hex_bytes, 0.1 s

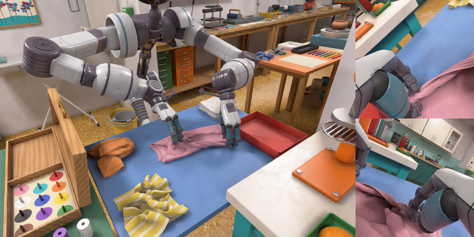R -27 544 740, 26 88 -39, 25 -45 -86, 0, tips 21 60 149, 34 63 153, 5 68 154. L 185 565 754, 0 100 0, -24 -1 97, 21, tips 21 -40 152, 30 -80 154, 6 -83 153. Base. Camera 585, -2 51 86, 100 5 0

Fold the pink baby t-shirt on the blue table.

800800800800800800FFF8008008008008008008008008007FE8087FF800800800FFF8067CF7E78008257F180081D7FD800800800
